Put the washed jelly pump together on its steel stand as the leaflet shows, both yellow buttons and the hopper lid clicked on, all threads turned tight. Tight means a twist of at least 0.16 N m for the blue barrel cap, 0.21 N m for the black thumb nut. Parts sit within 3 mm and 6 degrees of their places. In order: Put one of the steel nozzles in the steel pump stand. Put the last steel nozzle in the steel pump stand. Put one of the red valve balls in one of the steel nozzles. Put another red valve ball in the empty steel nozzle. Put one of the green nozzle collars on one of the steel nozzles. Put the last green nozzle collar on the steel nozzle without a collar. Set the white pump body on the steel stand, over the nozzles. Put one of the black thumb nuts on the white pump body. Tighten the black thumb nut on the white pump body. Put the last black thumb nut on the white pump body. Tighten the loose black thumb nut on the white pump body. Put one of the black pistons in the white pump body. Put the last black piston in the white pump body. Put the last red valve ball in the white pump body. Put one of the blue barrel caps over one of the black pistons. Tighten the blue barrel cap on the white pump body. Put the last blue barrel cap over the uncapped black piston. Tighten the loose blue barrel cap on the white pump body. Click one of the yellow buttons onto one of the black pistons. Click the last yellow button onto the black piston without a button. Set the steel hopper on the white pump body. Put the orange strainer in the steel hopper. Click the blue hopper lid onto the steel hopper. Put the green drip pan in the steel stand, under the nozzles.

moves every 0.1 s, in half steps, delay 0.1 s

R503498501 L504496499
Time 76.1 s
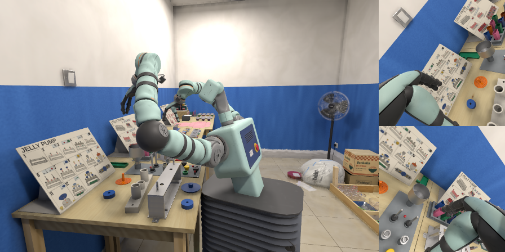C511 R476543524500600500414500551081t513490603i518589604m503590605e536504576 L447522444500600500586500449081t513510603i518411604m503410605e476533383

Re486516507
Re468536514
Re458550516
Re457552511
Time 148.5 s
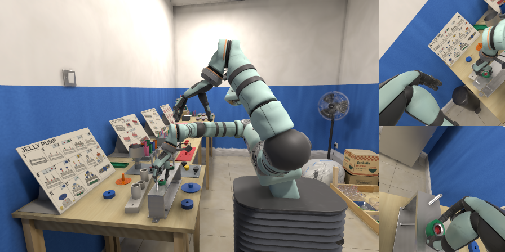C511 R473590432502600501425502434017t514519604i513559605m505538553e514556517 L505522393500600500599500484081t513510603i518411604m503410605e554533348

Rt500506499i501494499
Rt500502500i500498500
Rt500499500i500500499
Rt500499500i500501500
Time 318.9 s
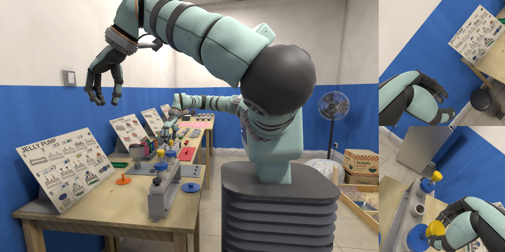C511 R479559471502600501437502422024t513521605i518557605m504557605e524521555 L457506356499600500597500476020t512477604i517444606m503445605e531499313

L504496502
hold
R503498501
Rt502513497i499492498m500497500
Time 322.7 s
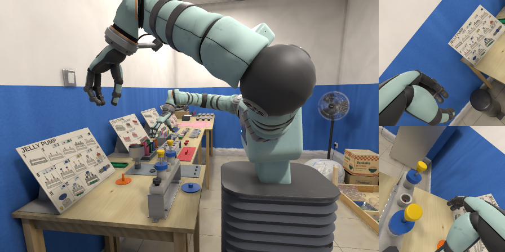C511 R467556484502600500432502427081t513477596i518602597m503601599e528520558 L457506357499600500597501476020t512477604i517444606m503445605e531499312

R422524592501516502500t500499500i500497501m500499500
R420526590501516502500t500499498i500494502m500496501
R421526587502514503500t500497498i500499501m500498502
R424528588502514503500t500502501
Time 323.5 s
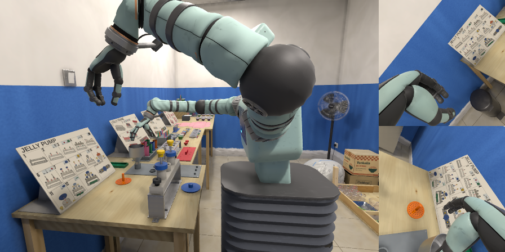C511 R432569522502600499418501443081t513482599i517596600m504597601e519530551 L457506357499600500597501476020t512477604i517444606m503445605e531499312

R456536550502510503500i501500500
R475532528m499500500
R490518514
R499504503
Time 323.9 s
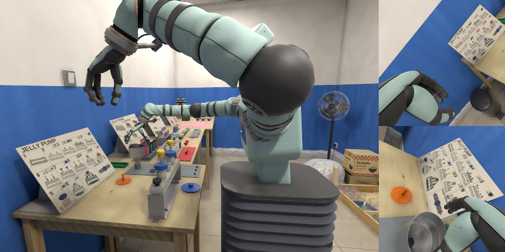C511 R423577532501600500415501448081t513482600i518596600m503597601e514533544 L456506357499600500597500476020t512477604i517444606m503445605e531499312

hold
hold
hold
hold
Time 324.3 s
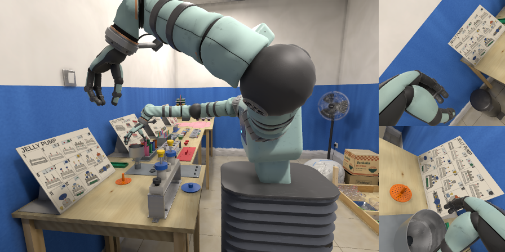C511 R423577532500600500415500448081t513482600i518596600m503597601e514533544 L457506357499600500597500476020t512477604i517444606m503445605e531499312

R502514499
R502528499498502501500t500503502i500497502m500497502
R502530499t500505503i500495503m500495503
R502526499
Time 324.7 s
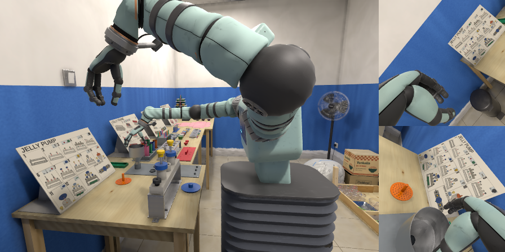C511 R422582532500600500414500449081t513484601i518594602m503595603e514536544 L457506357499600500597500476020t512477604i517444606m503445605e531499312

R504516499t500508503i500496502m500498501
Rt500502501i500499501m500499501
R503498501
Rt500503501m500497501
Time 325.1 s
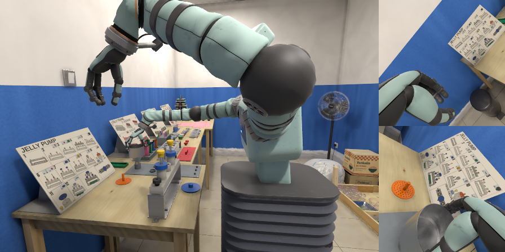C511 R423584532500600500414500449081t513486602i518594602m503592604e514537543 L457506357499600500597501476020t512477604i517444606m503445605e531499312

Rm500494501
hold
Rt500502501m500501500
Rt500508503i499492503m501500500
Rt500515504i499488504m500497501
Rt500513504i499490504
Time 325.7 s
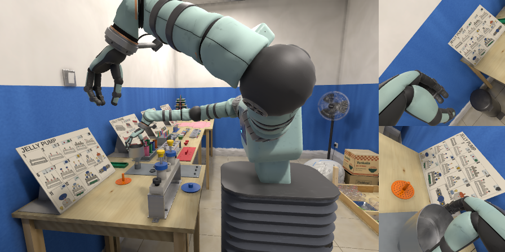C511 R423584532500600499414500449081t512487602i518592603m503589605e514537543 L457506357499600500597501476020t512477604i517444606m503445605e531499312

hold
Rt501513503
Rm500498500
hold
R504496502
R504476502
R503450501t500513503i500490503m501497500
R506418498t499517504i500488504m501492501
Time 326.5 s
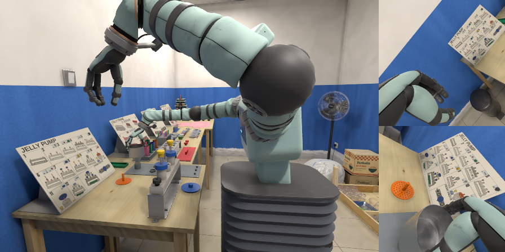C511 R422581532500600499414500449081t513491603i518588605m503589605e514535544 L456506357500600500597500476020t512477604i517444606m503445605e531499312

R513400487t500513503i500491502
R533406452t500510501i500494500m500495500e521452529
R554426422t500492498i500507498m500500499
R544460443t500492498i500505498m500496500
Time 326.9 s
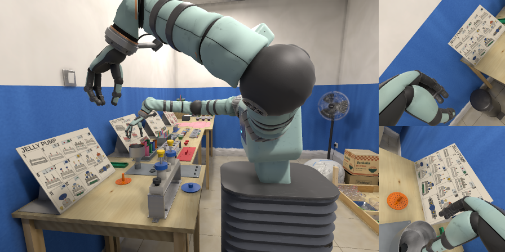C511 R427562525499600500414500449058t513508607i518575607m504581606e519525551 L457506357499600500597500476020t512477604i517444606m503445605e531499312

R517486479t500493498i500502499m500495500
Rt500499499i500498499
Rt500502499i500497499m500495499
Rt500503500i500497500m500495500
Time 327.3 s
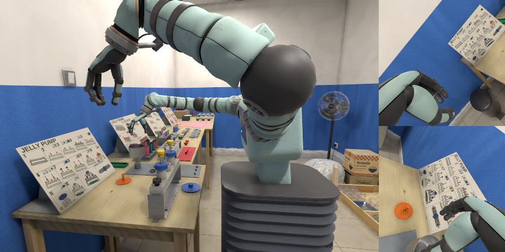C511 R430559520500600500414500449065t513500605i518579606m504576605e520524552 L457506357499600500597500476020t512477604i517444606m503445605e531499313

Rt500504500i500495500m500495500
Rt500504500i500495500m500495500
Ri500496500m500495500
Rt500504500i500495500m500495500
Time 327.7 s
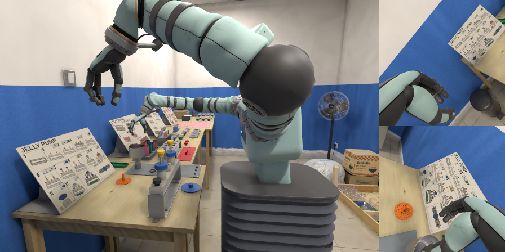C511 R431559520500600500414500449055t513504605i518573605m504570605e520524552 L457506357499600500597501476020t512477604i517444606m503445605e531499312

Rt500504500i500495500m500495500
Rt500504500i500495500m500495500
Rt500504500i500495500m500495500
Rt500504500i500495500m499495500
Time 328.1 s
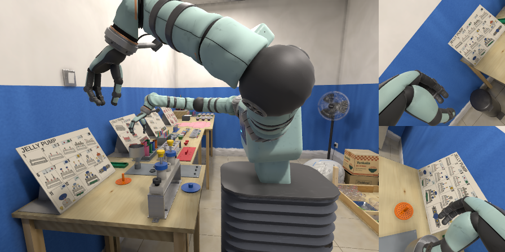C511 R430560520500600500414500449045t513508605i517568605m504564605e520524552 L456506357499600500597500476020t512477604i517444606m503445605e531499312

Rt500504500i500495500m499495500
Rt500504500i500495500m500495500
Rt500504500i500495500m500495500
Rt500505500i500495500m500495500
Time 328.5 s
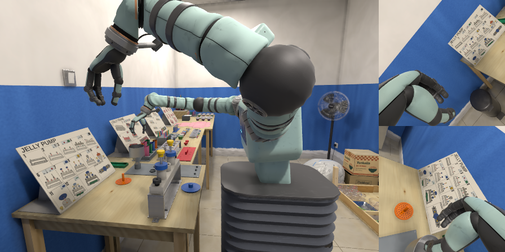C511 R431559520500600500414500449034t513513605i517561605m503558605e520524552 L457506357499600500597500476020t512477604i517444606m503445605e531499312

Rt500505500i500495500m500495500
Rt500505500i500495500m500495500
Rt500505500i500495500m500495500
Rt500506500i500495500m500495500
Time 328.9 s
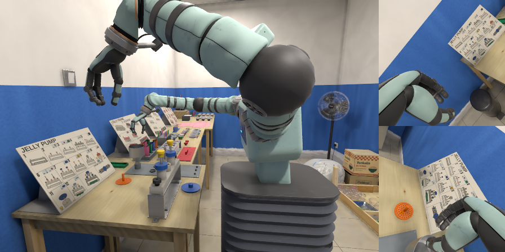C511 R431559520500600500414500449022t513518605i517555605m503552605e520524552 L457506357499600500597500476020t512477604i517444606m503445605e531499312

Rt500506500i500494500m500495500
Rt500506500i500494500m500495500
Rt500506500i500494500m500495500
Rt500506500i500494500m500495500
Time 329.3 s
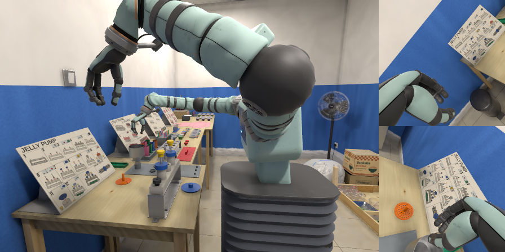C511 R431559520500600500414500449009t513525605i517548606m503546606e520524552 L457506357499600500597500476020t512477604i517444606m503445605e531499312

Rt500506500i500494500
R501498502t500501500i500501500m500507500
R494500513t500493500i500511500m500514500
R485510529t500487500i500518500m500515500
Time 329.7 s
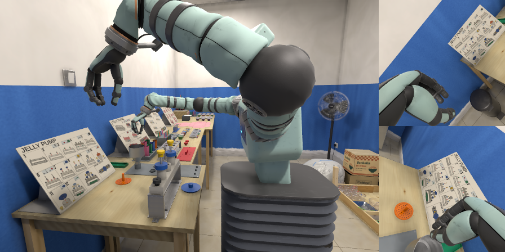C511 R430560520500600500414500449003t513530605i517545606m503546605e519524551 L457506357499600500597500476020t512477604i517444606m503445605e531499312

R476542544t500483500i500520500m500518500
R470572553t500482500i500519500m500518500
R477574541t500481500i500518500m500519500
R488558525t500481499i500518499m500519499
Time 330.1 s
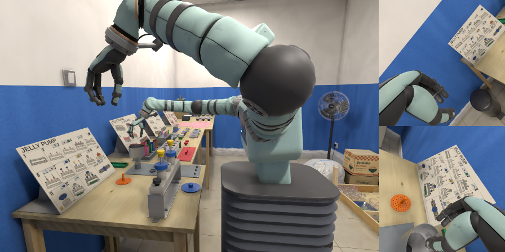C511 R424571529501600499414500449045t513511605i518569606m503568606e515531546 L457506357499600500597500476020t512477604i517444606m503445605e531499313

R498530511t500482498i500515499m500518500
R502508503t500482495i500517495m500518497
R503498501501498502500t500486495i500514495m500514496
Rt500491496i500509495
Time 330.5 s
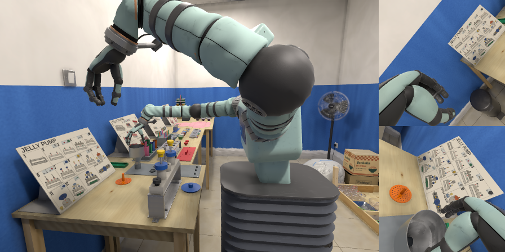C511 R423577532500600499414500449081t513488602i518590603m503591604e515534545 L457506357499600500597501476020t512477604i517444606m503445605e531499312

hold
R502498499
R502512499
R502526499502502499500t500503501i500499501m500496502
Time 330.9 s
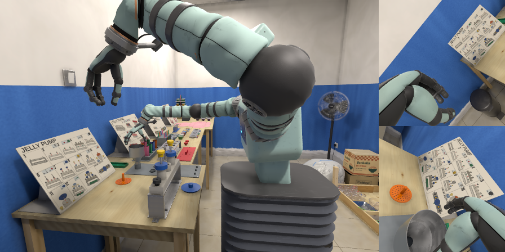C511 R423578532500600500415500448081t513482600i518596600m503597602e515534545 L456506357499600500597500476020t512477604i517444606m503445605e531499312

R503530501t500505503i500497502m500495503
R503528501i500497502
R503516501i500496503
Rt500505501i500498501m500497500
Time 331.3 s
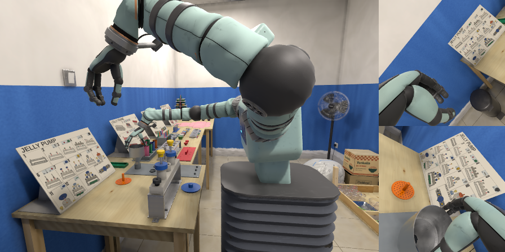C511 R423584532501600500414501449081t513486602i518594602m503592604e514537543 L457506357499600500597500476020t512477604i517444606m503445605e531499312

Rt500501500i500497501m500499500
Rt500502501m500497501
Rt499500500m500496501
hold
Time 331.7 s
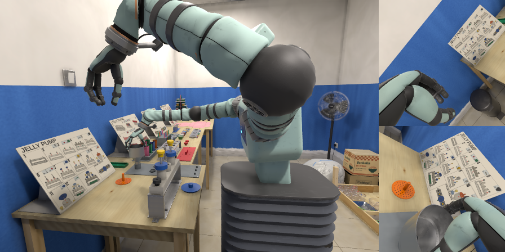C511 R423584531500600500414500449081t513485602i518592603m503590605e514537543 L457506357499600500597501476020t512477604i517444606m503445605e531499312

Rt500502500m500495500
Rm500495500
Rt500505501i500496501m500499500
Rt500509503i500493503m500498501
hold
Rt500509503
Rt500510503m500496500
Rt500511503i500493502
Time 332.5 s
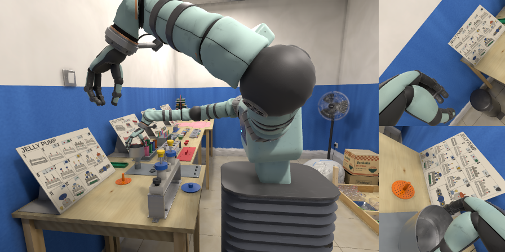C511 R423584531500600500414500449081t513487602i518589604m503587605e514537543 L457506357499600500597500476020t512477604i517444606m503445605e531499313

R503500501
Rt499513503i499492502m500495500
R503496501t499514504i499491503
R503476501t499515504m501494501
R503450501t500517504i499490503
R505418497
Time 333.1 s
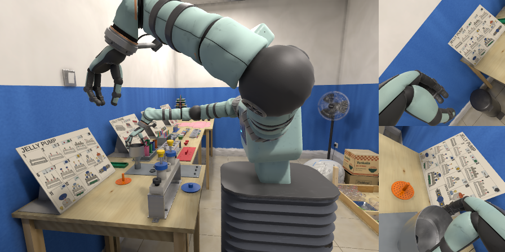C511 R423579532500600500414501449077t512495605i517584606m504584606e514535544 L456506357500600500597500476020t512477604i517444606m503445605e531499313

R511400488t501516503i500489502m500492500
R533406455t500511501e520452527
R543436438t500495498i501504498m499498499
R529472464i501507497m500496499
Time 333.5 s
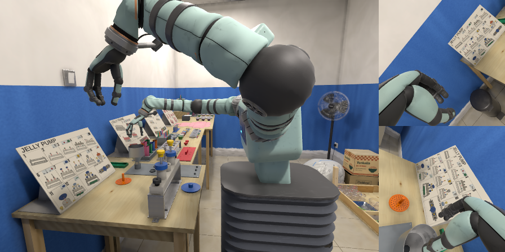C511 R428561523500600501414500449055t513508607i517575608m504577605e518525550 L457506357499600500597500476020t512477604i517444606m503445605e531499312

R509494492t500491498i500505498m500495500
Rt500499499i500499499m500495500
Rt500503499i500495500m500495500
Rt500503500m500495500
